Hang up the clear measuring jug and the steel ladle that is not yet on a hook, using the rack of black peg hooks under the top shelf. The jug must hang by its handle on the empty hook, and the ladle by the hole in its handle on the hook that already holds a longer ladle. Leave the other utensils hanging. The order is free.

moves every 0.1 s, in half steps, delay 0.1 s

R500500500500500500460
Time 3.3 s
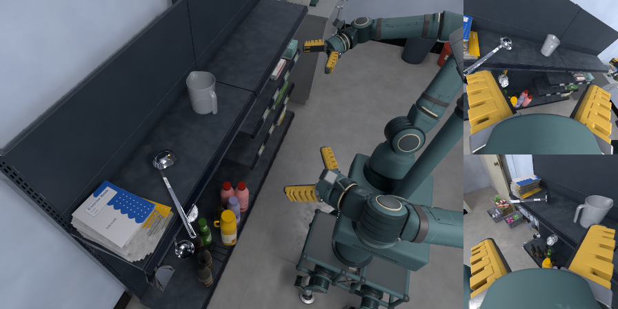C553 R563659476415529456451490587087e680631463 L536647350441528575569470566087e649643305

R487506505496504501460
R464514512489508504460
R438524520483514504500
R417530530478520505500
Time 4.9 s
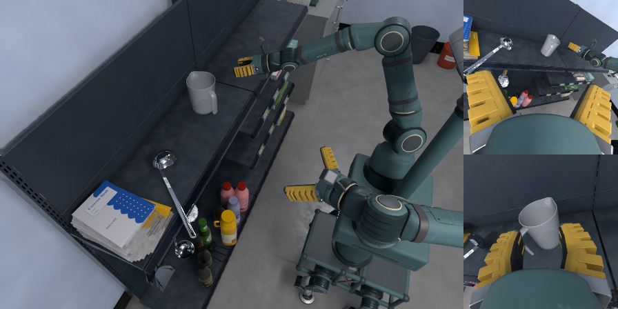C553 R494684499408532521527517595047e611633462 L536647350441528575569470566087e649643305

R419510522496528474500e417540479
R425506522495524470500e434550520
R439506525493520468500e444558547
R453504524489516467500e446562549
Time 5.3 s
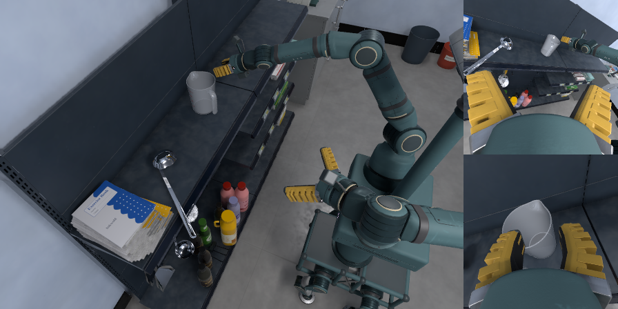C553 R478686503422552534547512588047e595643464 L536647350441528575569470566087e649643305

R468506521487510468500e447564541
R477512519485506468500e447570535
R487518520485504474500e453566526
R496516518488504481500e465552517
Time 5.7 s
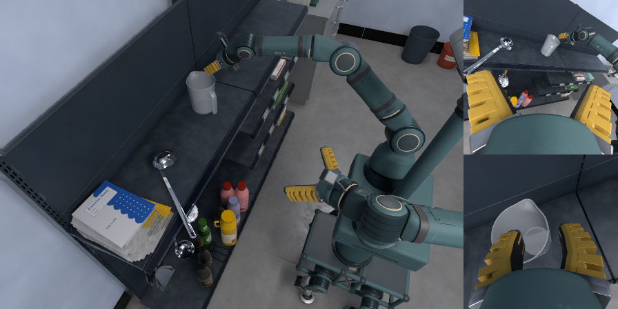C553 R472688508438572532554509584047e585658472 L536647350441528575569470566087e649643305

R500510510493502488500
hold
R500500500
hold
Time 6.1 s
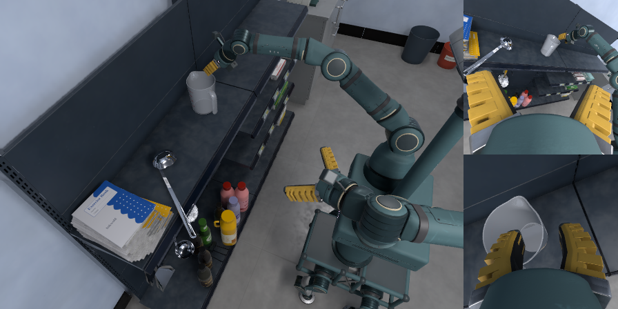C553 R472690509442576530555509583047e582662473 L536647350441528575569470566087e649643305

R500500500
R496514501
R488534506
R484552509e487530511
R481558510e485534513
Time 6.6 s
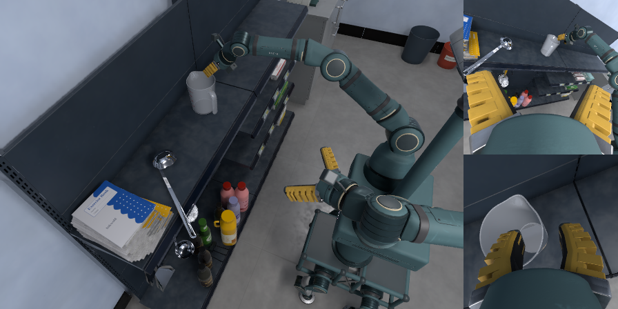C553 R471694510442576530555509583047e580665474 L536647350441528575569470566087e649643305

R484552509500502500500
R487534505500502500460
R493522504500500500460
R495514503500500500460
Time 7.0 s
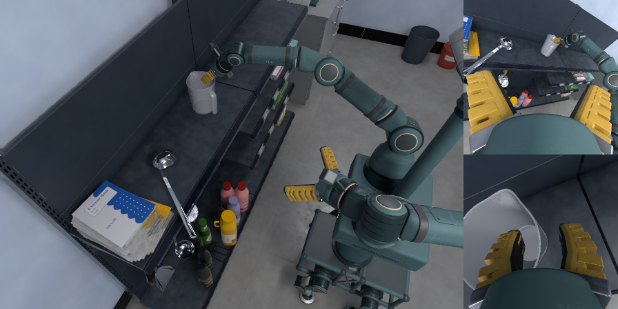C553 R467704511443576530556509583047e577671475 L536647350441528575569470566087e649643305

hold
R500502500
R500500500502500500460
hold
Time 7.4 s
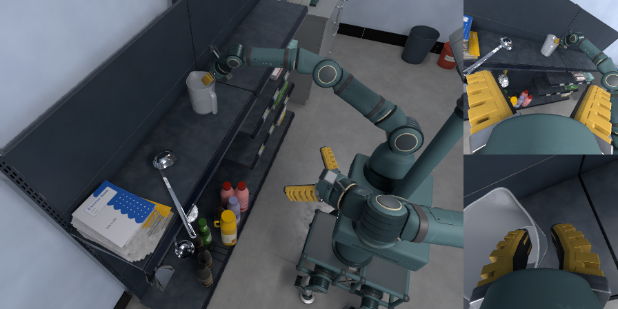C553 R467705511442576530556509583008e577671474 L536647350441528575569470566087e649643305

hold
hold
hold
hold
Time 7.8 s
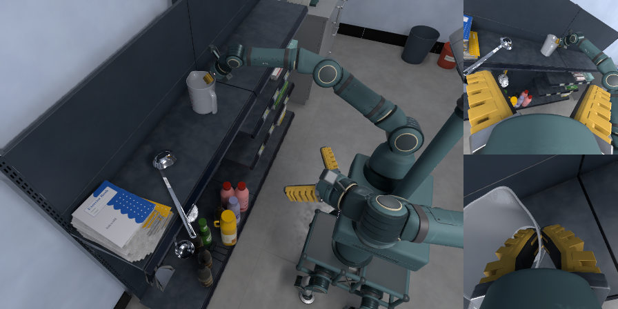C553 R467705511443576531556508583002e577671474 L536647350441528575569470566087e649643305

R502492499
R507478497
R516462493
R526456487498500501500
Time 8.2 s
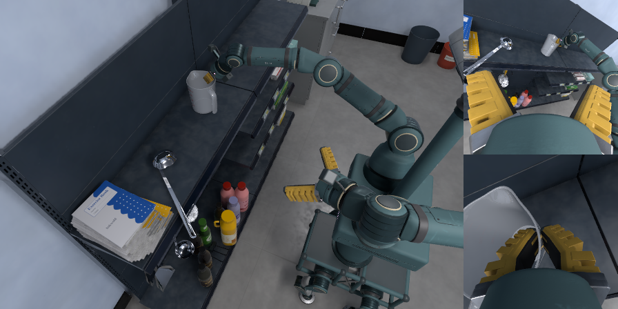C553 R468702511442576531556508583002e579668474 L536647350441529575569470566087e649643305

R530462486
R526474487
R516486491
hold
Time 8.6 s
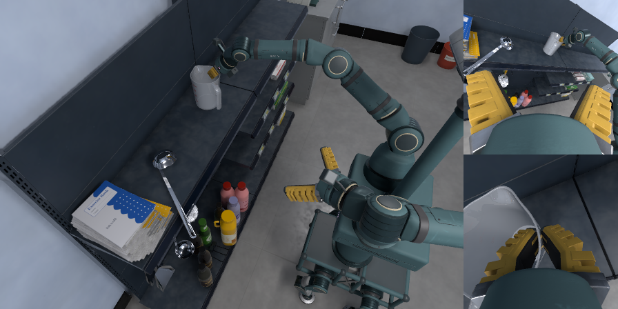C553 R474696509442576531556509583002e585660475 L536647350441528575569470566087e649643305

R502498500
hold
hold
hold
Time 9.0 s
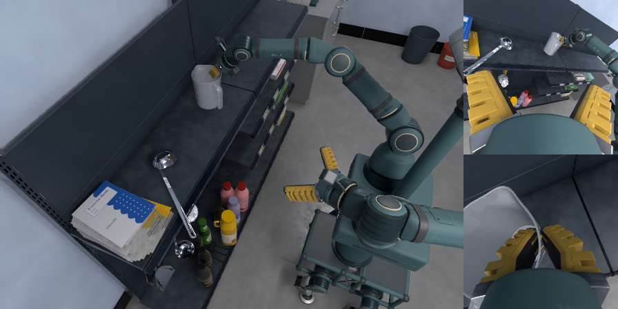C553 R474695508442576531556509583002e585660475 L536647350441528575569470566087e649643305

R517498488492502500500
R541498475484508500500
R565496460477512503500
R582500449471514501500
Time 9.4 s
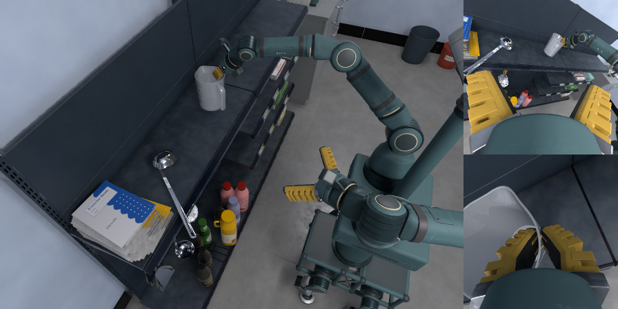C553 R482695504443578526560518578002e593652476 L536647350441529575569470566087e649643305

R589502443467516501500
R593506444467518499500
R591512443471518500500e577446487
R592518441472518498500
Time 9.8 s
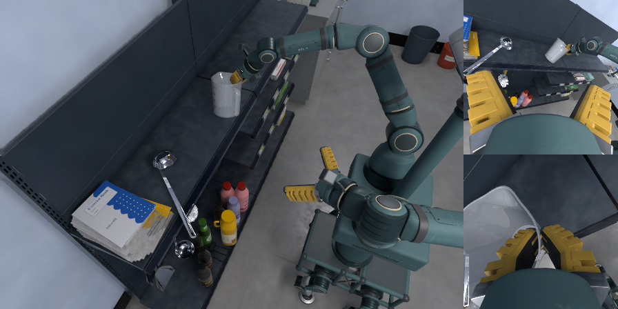C553 R501697492445582515568534565002e610639475 L536647350441528575569470566087e649643305

R592526441472518496500
R586532446473518494500
R580544449473520492500
R575556452474520490500
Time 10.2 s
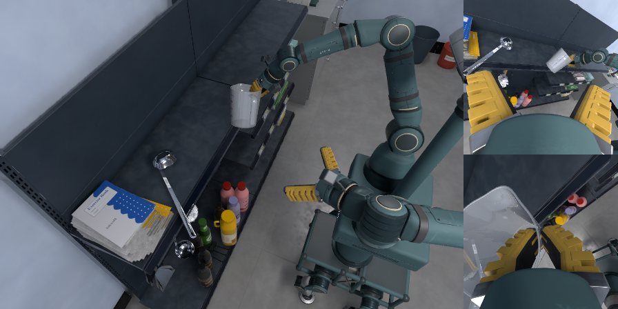C553 R520704480450586506578542547002e623632473 L536647350441528575569470566087e649643305

R570572455474522488500
R560580463474522488500
R547590468473522485500
R536600476473522485500e474524533
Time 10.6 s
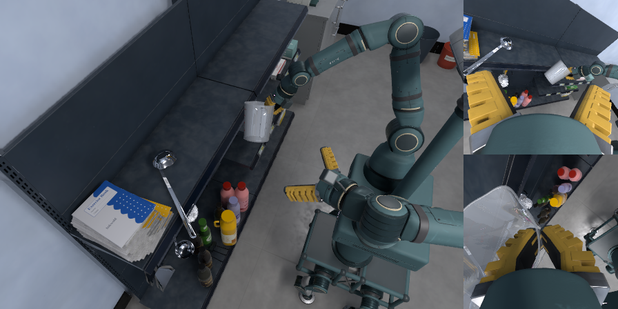C553 R533721472458591497588541525002e625632473 L536647350441528575569470566087e649643305

R524602485476522488500e464538549
R516604491478522489500e459548554
R506606493478522491500e450556554
R497608497479522495500e443558544
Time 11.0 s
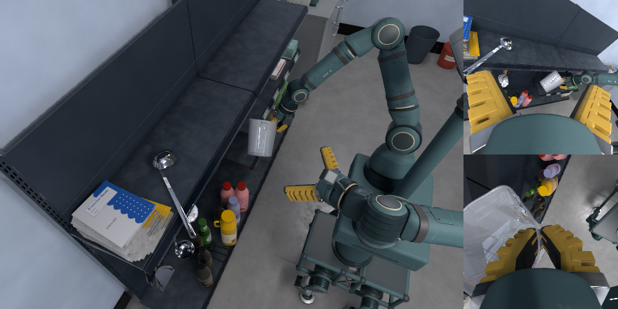C553 R537744469465593488594535503002e616642484 L536647350441528575569470566087e649643305

R487604503484522498500e434554526
R483604504487524501500
R476602507490524506500
R469598509494526509500
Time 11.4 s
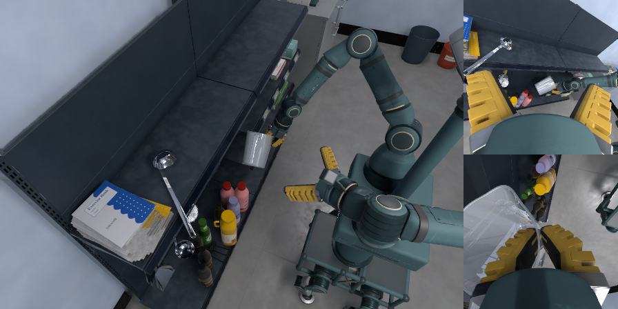C553 R533767470463591484592535483002e600654487 L536647350441528575569470566087e649643305

R460594511497526512500
R458582511501524515500
R465562510505520513500e423538435
R475540509506514512500e443524437
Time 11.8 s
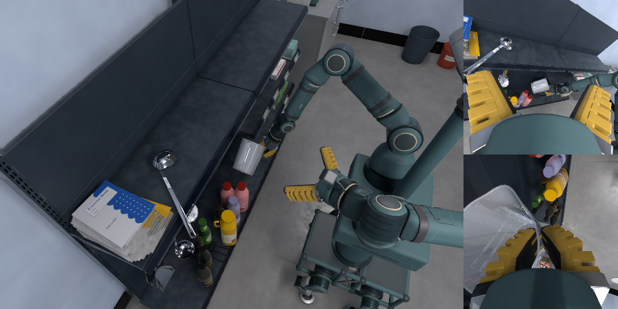C553 R525785472453588491585542467002e583665478 L536647350441529575569470566087e649643305

R487518505504508507500e470512462
Re489504485
hold
hold
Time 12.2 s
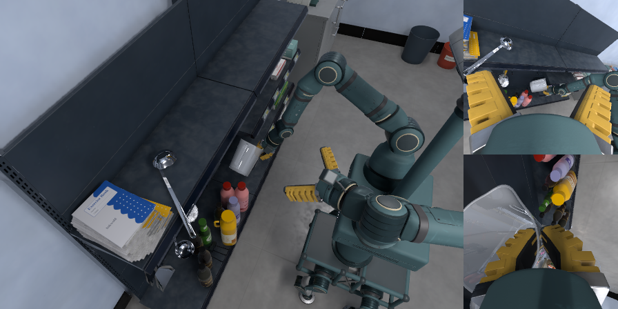C553 R523787473451587494582545465002e579666473 L536647350441529575569470566087e649643305

hold
hold
R479498510499500506500
R457500519498502510500
R441504525498504510500
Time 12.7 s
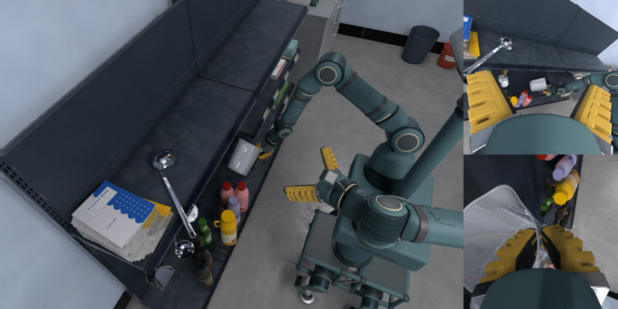C553 R519787474448585494581547464002e579669475 L536647350441528575569470566087e649643305

R434506528500502508500
R438504529501500506500
R445504526
R452506522
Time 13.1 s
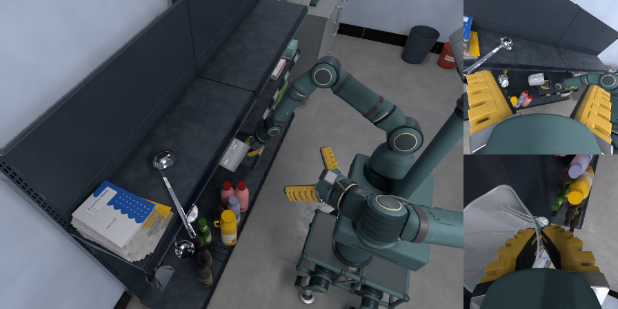C553 R505789480445583494579550463002e578677481 L536647350441528575569470566087e649643305

R457508517
R467514509
R479520501
R486524497
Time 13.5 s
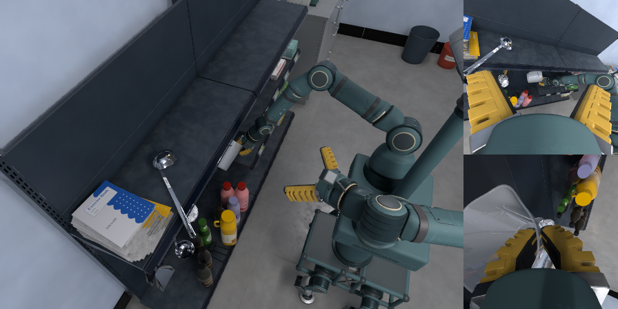C553 R498792482445583494579550463002e577684484 L536647350441528575569470566087e649643305

R491520494
R495510497
hold
R500500500
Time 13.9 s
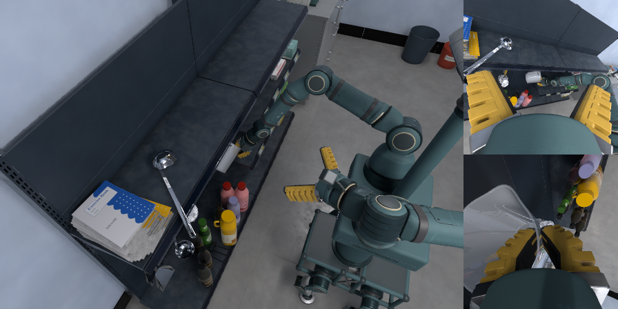C553 R497795482445583494578550463002e575687484 L536647350441528575569470566087e649643305

hold
R500500500500500500539
hold
hold
hold
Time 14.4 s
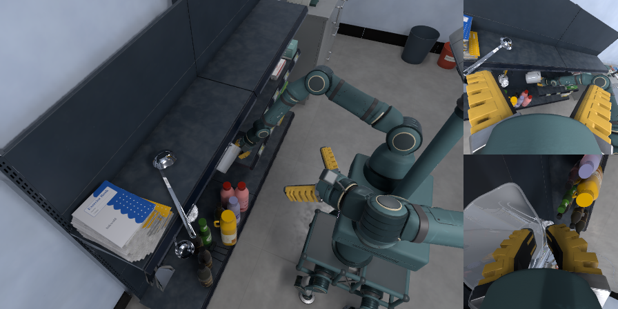C553 R497795482445583494578550463042e575687484 L536647350441528575569470566087e649643305

hold
hold
R504498501 L500500502500498500460
R515484508 L495506513496494501460
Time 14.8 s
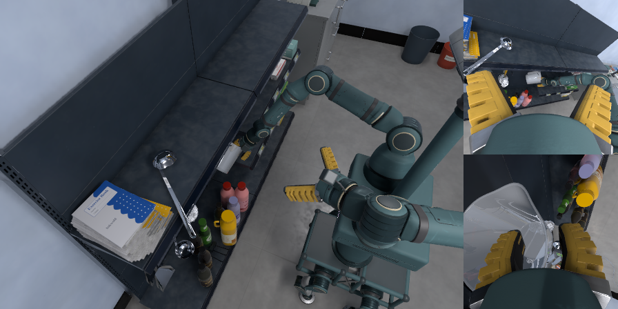C553 R497795482445583494578550463047e575687484 L536647350441528575569470566087e649643306

R527468515 L492512527491488504460
R548458515 L487516540485480505500
R567458505 L482520551482472508500
R581466486 L481524557481470510468
